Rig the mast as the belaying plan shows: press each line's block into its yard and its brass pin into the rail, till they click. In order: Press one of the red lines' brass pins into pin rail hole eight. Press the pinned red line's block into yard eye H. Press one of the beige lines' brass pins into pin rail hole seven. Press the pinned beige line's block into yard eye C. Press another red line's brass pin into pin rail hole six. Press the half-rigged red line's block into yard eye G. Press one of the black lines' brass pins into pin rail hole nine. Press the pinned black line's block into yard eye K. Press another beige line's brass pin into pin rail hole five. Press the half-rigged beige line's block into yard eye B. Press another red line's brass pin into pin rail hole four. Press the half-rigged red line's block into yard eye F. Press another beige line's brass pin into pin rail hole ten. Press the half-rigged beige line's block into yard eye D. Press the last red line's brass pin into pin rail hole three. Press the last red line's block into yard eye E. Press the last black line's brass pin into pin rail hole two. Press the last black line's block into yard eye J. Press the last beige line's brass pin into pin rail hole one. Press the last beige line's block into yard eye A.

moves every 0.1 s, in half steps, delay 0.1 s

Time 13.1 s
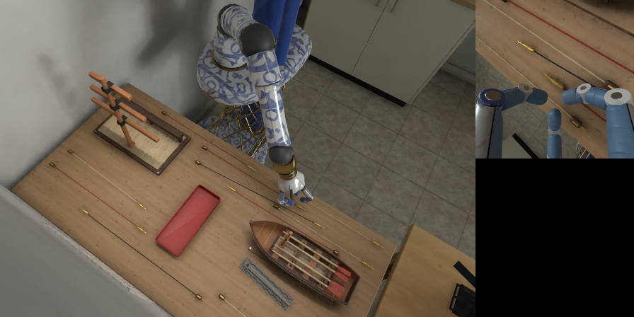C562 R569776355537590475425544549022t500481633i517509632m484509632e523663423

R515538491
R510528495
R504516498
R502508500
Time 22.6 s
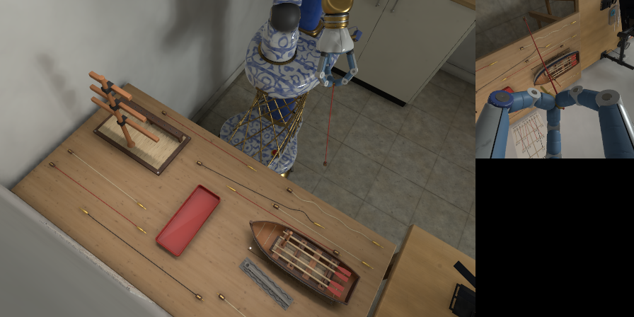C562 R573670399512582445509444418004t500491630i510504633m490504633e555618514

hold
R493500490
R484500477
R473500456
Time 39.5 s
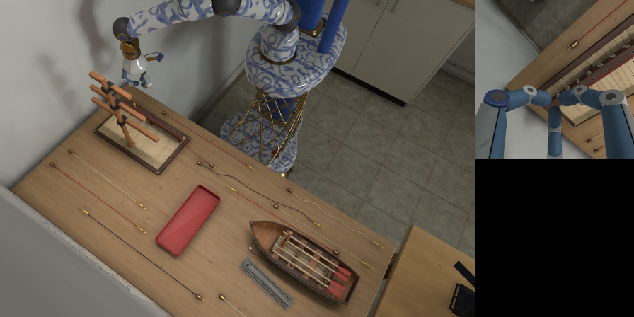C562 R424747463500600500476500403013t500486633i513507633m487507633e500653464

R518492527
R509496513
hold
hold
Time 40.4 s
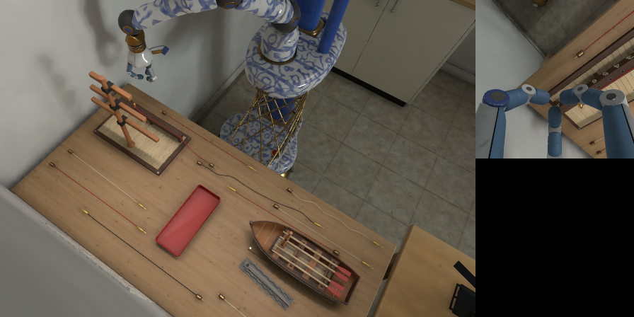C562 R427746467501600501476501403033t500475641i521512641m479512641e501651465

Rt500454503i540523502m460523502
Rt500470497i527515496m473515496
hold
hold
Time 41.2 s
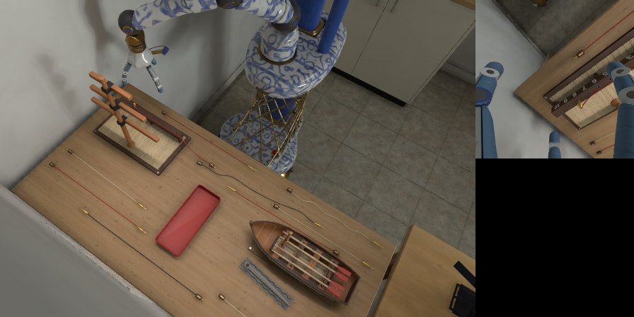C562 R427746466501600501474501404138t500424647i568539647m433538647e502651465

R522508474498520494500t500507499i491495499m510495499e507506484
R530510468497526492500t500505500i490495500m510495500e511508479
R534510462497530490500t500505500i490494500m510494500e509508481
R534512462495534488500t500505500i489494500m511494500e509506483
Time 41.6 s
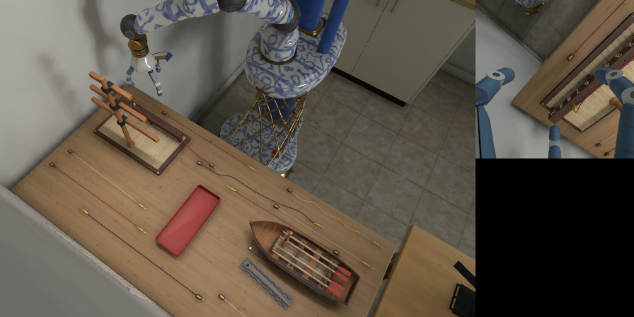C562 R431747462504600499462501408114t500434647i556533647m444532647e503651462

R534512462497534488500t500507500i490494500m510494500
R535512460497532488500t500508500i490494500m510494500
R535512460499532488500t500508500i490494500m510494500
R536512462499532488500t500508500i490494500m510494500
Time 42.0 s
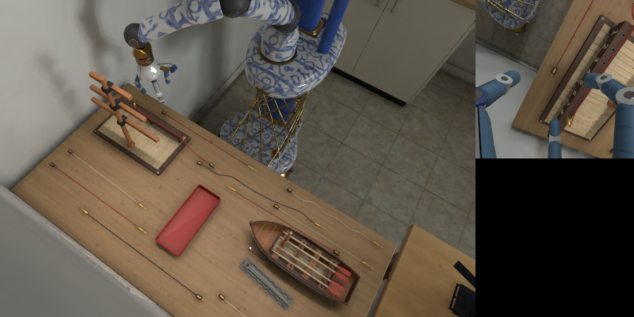C562 R440750452512599495438503421086t500443647i542524647m458524647e506653458

R534514462499532486500t500508500i490494500m510494500
R533512460499532486500t500508500i490494500m510494500
R534512462501532486500t500511500i489494500m511494500
R536512462501530488500t500512500i489494500m511494500
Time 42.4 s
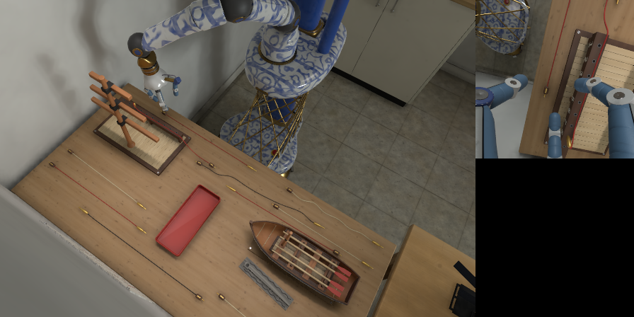C562 R447753444520598491422510439061t500454647i530517647m470517647e508655454

R536512462501530486500t500512500i490494500m510494500
R534512462501532486500t500513500i495497500m505497500e509512481
R534512462503532486500t500513500i496498500m504498500e511514479
R536512462503530486500t500504499i495497498m505497498
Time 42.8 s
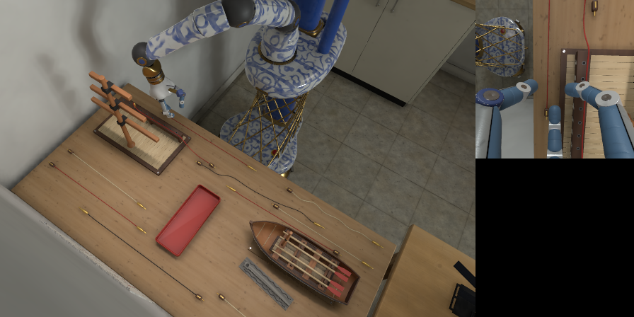C562 R454755436526596487412518456037t500468647i520512647m480512647e509656452

R536512462503530486500t500513494i481489490m519489490
R534512462505530486500t500505500i500499500m499500500
R533512460505530484500t500510497i492495496m508495496
R535512460505530484500t500496503i509505505m491505505
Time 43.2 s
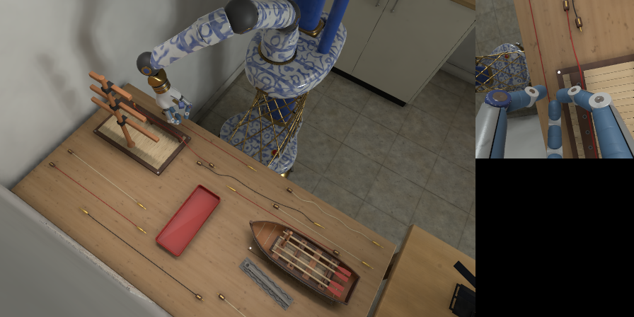C562 R462758427533593484407530480014t500481645i511506643m489506643e512659448

R534514462507530484500t500497502i507504503m493504503
R536514462507530484500
R535512460507530484500
R534512462507528484500e509516483
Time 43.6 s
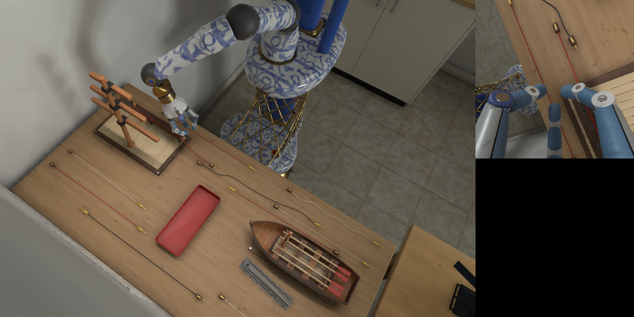C562 R470761419540590480409541502025t500478647i517510646m482510646e513662445

R534512462509528483500e511518481
R534512462509528483500e509518483
R534512462509528483500
R530510466507526484500
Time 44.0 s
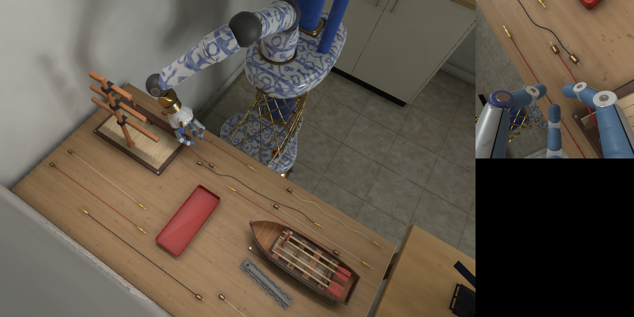C562 R476763411545587478415549521026t500478647i518510646m482510646e515665442

R526508470507520486500
R519506479505514490500
R513504487504510494500
R506502494
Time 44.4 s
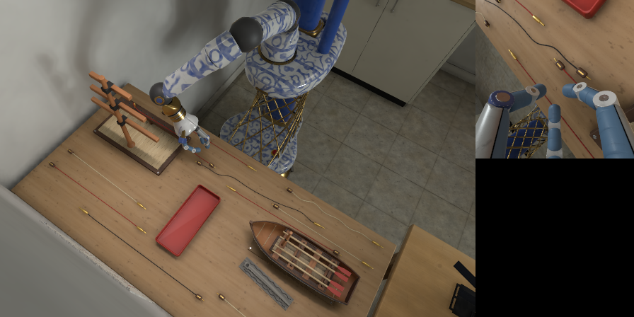C562 R482765405550583475426556537026t500478647i518510646m482510646e516667440

hold
hold
hold
R504510496500506500500
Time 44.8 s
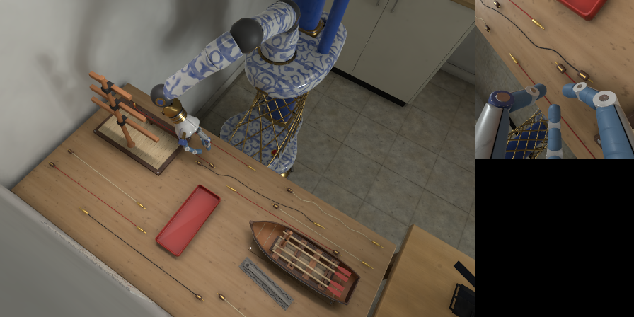C562 R483765404550583474427556538026t500478647i518510646m482510646e516667440

R509522487500512500500
R517538477500518500500
R522548468498522500500
R524548468498520500500
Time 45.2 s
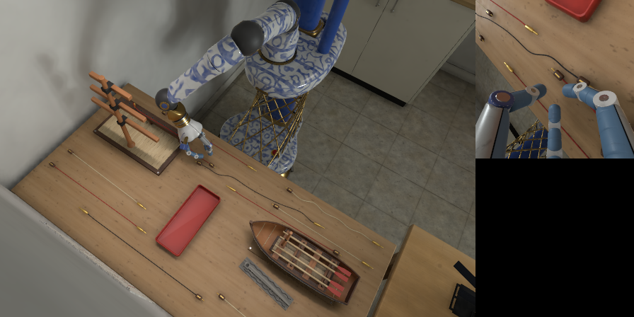C562 R485771400548583469431556545026t500478647i518510646m482510646e517669439

R522542474500514500500e515520483
R519532483
R511524489
R506514496
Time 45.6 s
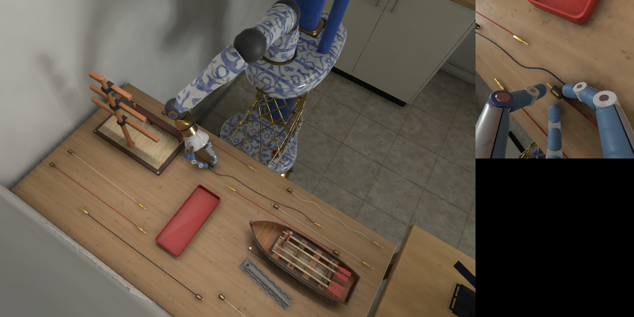C562 R490780395545582466435557550026t500478647i518510646m482510646e519673435

R502508500
R502508500i500502501
R502506498500500500500i500503501m500503501
hold
Ri501505502m500504502
Rm500505502
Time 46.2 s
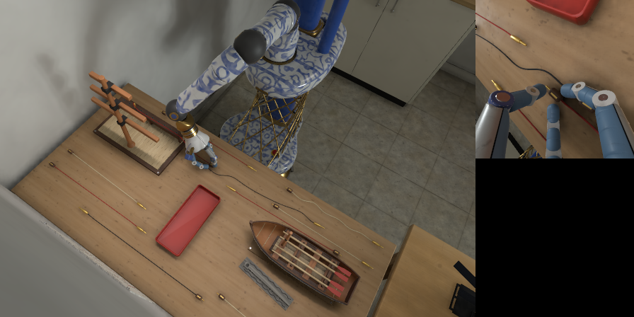C562 R489780395544583465435556550024t500478647i517508646m482508646e519674435

R502502500i501505502
R504498500i501506502m499506502
R504498498
R506502498i502505501m499505501
R504506498
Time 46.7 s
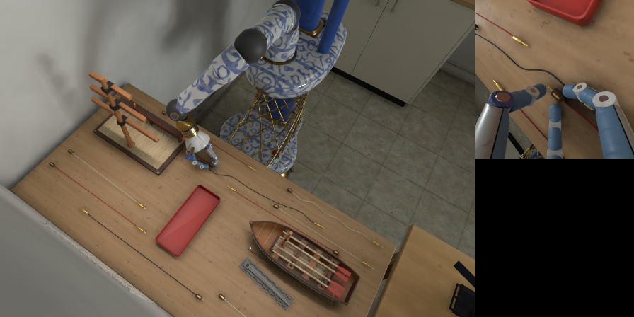C562 R490780395544583465435556550026t500478647i518511647m483511647e519673435

R504510498i502503501m498503501
R502512498
hold
hold
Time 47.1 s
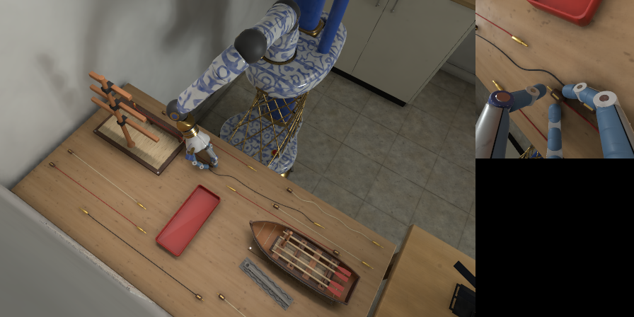C562 R490780395544583465435556550025t500478647i517510646m483510646e519673435

Rm498505502
Rt500504500i500501502m501502502
R504510498t500506500i497499501m503499501
R504512498t500506500i497499501m504499501
Rt500506500i496499501m504499501
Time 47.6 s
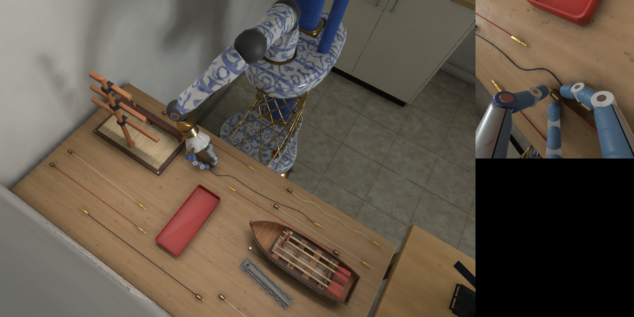C562 R490781395544583465435556550016t500484647i515506646m486506646e519674435

Rt500506500i496500501m504500501
R504506500t500506500i501503501m500503501
Rt500502499i499503500m501502500
Rt500507496i491498496m509498496
Rt500512493i484494492m515494492
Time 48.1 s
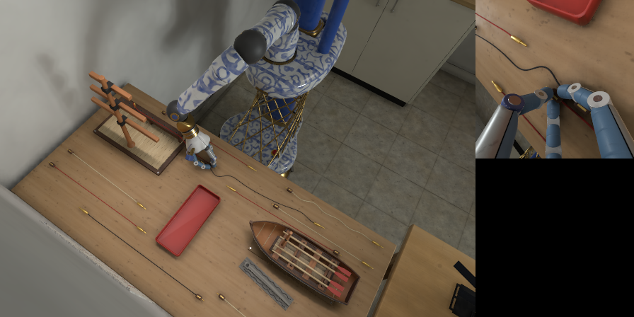C562 R490781395544582465435557550010t500489647i514505646m488505646e519674435

Rt500515492i479491489m520491489
Rm519491489
R502502500
R502498500
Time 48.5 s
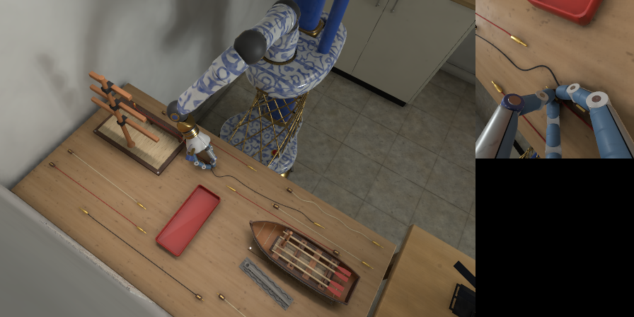C562 R490781395545582465435557550006t500492645i512503645m489503646e519674435

R502488500
R500478500
R500468500
R500464502
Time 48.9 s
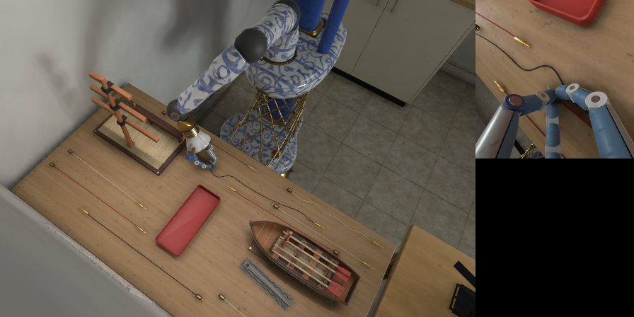C562 R490778395545583465435556550005t500493645i512503645m489502645e520671436

R500466502
R500476500
R500486500
hold
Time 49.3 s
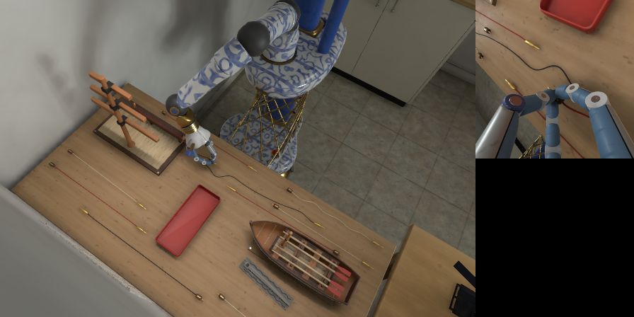C562 R490772395545583465435557550005t500493645i512503645m489502645e521667437

hold
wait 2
R500506500
R500514500
R500522500e499518492
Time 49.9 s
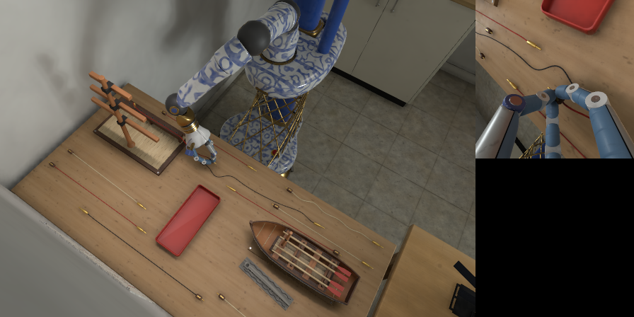C562 R491773395545582465435557550005t500493645i512503645m489502645e521668437

R498526500
R500526500
R500524500
R500516500
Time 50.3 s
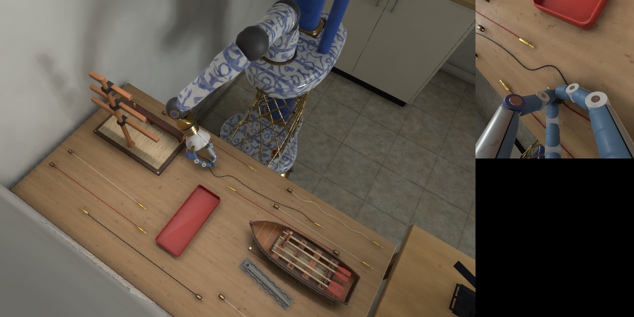C562 R490778395545582465435557550005t500493645i512503645m489502645e520672435

R500510500
R500504500
hold
R500500500
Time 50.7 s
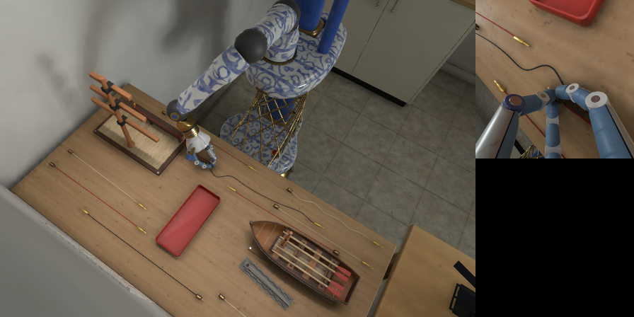C562 R490780395545582465435557550005t500493645i512503645m489502645e519673435

hold
Rt500509495i485495492m515495492
Rt500503499i495498498m505498498
Rt500499500i501500500m499500500
Rt500499500i501501500m499501500
Rt500497500i501501500m499501500
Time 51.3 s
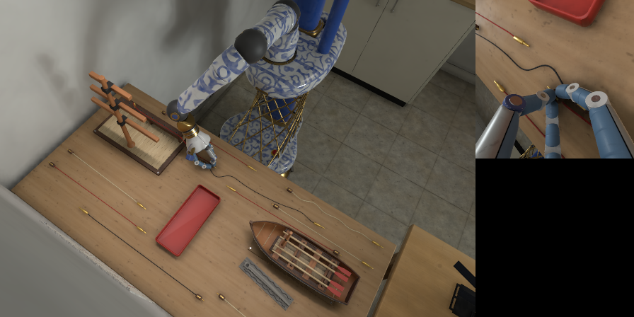C562 R490780395545582465435557550007t500493645i514503646m487503646e519673435

Rt500497500i501502500m499502500
Rt500492501i504504500m496504500
Rt500490501i506506500m494506500
Rt500491501i504505500m496505500
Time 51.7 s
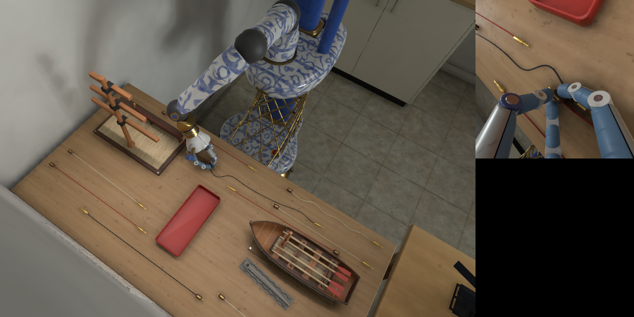C562 R490780395545582465435557550013t500488645i515505646m485505646e519673435

Ri501503500
hold
Rt500499500m500501500
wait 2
R496492502
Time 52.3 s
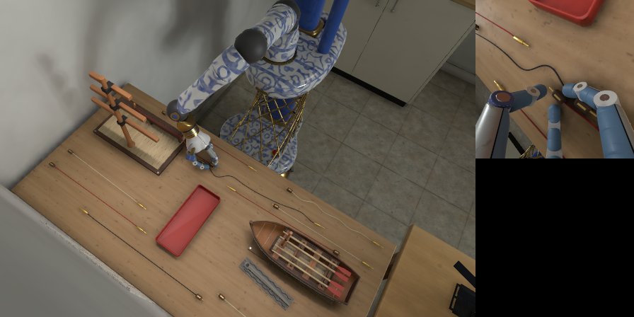C562 R490780395545582465435557550026t500479646i519510646m482510646e519673435

R492484507
R487474511
R483468515
R479462517
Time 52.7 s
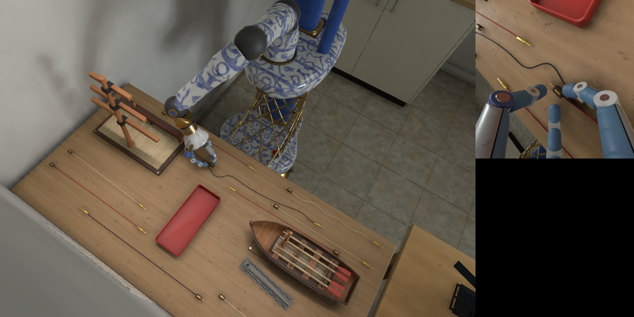C562 R488775397545582465435557550026t500479646i519510646m482510646e519670437

R477460518
R479460517
R479464515
R485470513e500488506
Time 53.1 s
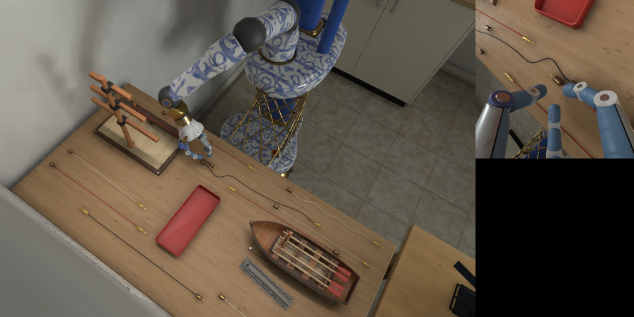C562 R484768400544583465435557550026t500479646i519510646m482510646e518666439

R491480509
R496492502
hold
hold
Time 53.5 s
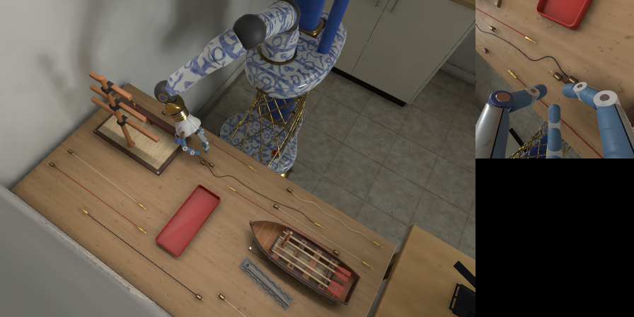C562 R482764401545582465435557550026t500479646i519510646m482510646e518665440

hold
R498500498500494500500
R496502496500486500500
R494502494500478500500
R494504494500476500500
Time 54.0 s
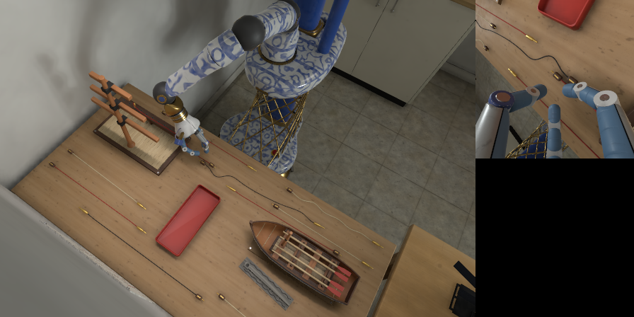C562 R481765401547582468432557546026t500479646i519510646m482510646e516667440

R494504494500478500500
R496502494500482500500
R498502498500488500500
hold
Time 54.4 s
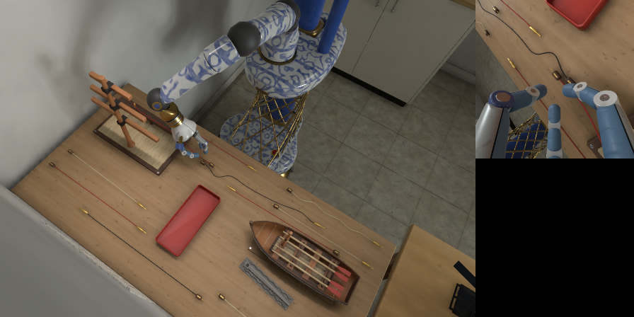C562 R480765400551583476425556535026t500479646i519510646m482510646e514671439

hold
hold
R506508496500504500500
R514520493500508500500
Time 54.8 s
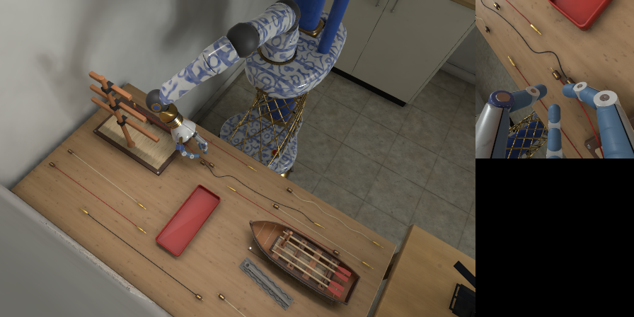C562 R480766400551583476425556535026t500479646i519510646m482510646e513671439

R525536490500514500500
R533548488500516500500
R533548486500514500500
R529542486500510500500e519514485
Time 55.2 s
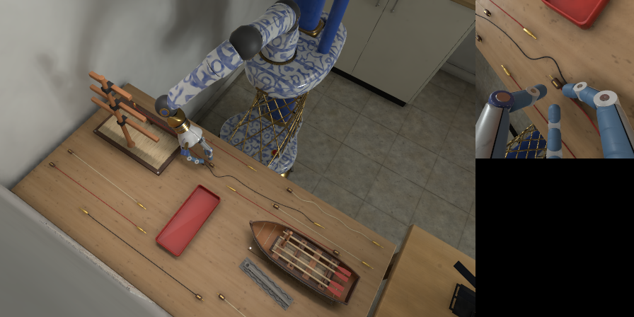C562 R487775397549582471429557543026t500479646i519510646m482510646e516673437

R521532489
R516524493
R506516498
R502508500
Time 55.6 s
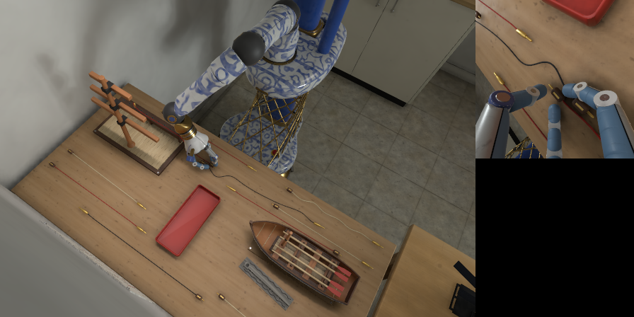C562 R490780395548582470430557544025t500479646i518509646m482509646e518675435

R500506498i500502501m500502501
hold
Ri500503502m500504502
R502504500i501504502
Rt500502500i499503501m501503501
R502508500t500505500i496500501m504500501
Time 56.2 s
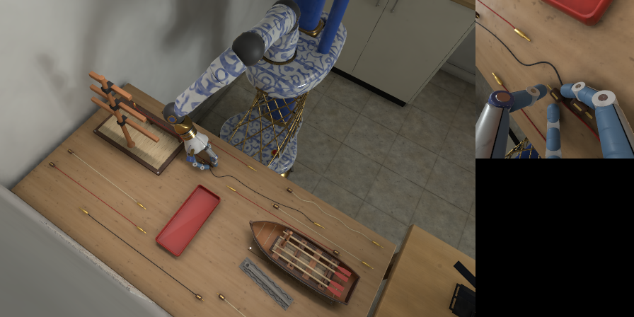C562 R490780395548582470430557544024t500479646i518508646m482508646e518676435

R502510500500500500500
R502510498t500505500i496500501m504501501
Rt500505500i496501501m504501501
Rt500505500i501504501m500504501
